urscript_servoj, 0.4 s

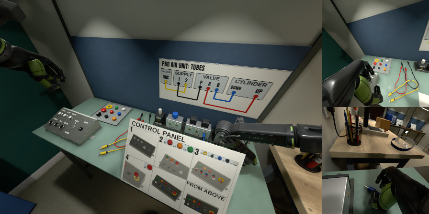R joints 94 52 -123 101 -103 102 22, 397 -413 36, 22 -31 -92, -81 -59 1, 12, tips 18 28 107, 17 66 108, 6 43 74, -10 40 66, -21 39 59. L joints 145 72 -107 106 95 -86 60, 442 338 413, 9 -28 -95, -94 -34 1, 21, tips 17 -22 106, 17 -72 107, 6 -44 74, -10 -40 66, -21 -39 59. Torso joints 444. Base. Head 0 37. Camera 109 1 577, 80 0 -60, 1 -100 0
servoj([1.6441, 0.9092, -2.1489, 1.7691, -1.7949, 1.7817, 0.3874]) # right
rq_move(224) # right
set_thumb([0.018, 0.028, 0.107]) # right
set_index([0.017, 0.066, 0.108]) # right
set_middle([0.006, 0.043, 0.074]) # right
set_ring([-0.010, 0.040, 0.066]) # right
set_little([-0.021, 0.039, 0.059]) # right
servoj([2.5329, 1.2511, -1.8647, 1.8459, 1.6549, -1.4978, 1.0401]) # left
rq_move(200) # left
set_thumb([0.017, -0.022, 0.106]) # left
set_index([0.017, -0.072, 0.107]) # left
set_middle([0.006, -0.044, 0.074]) # left
set_ring([-0.010, -0.040, 0.066]) # left
set_little([-0.021, -0.039, 0.059]) # left
set_torso([0.444])
set_base([0.000, 0.000, 0.0000])
set_head([0.0060, 0.6454])

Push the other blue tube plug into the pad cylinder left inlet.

servoj([1.6194, 0.9038, -2.1541, 1.7582, -1.8059, 1.7629, 0.3947]) # right
rq_move(223) # right
set_thumb([0.017, 0.027, 0.107]) # right
set_middle([0.006, 0.044, 0.074]) # right
servoj([2.5337, 1.2519, -1.8642, 1.8469, 1.6548, -1.4988, 1.0403]) # left
rq_move(199) # left
set_index([0.017, -0.072, 0.108]) # left
set_middle([0.007, -0.044, 0.075]) # left
set_little([-0.021, -0.040, 0.059]) # left
set_base([0.000, 0.000, 0.0002])
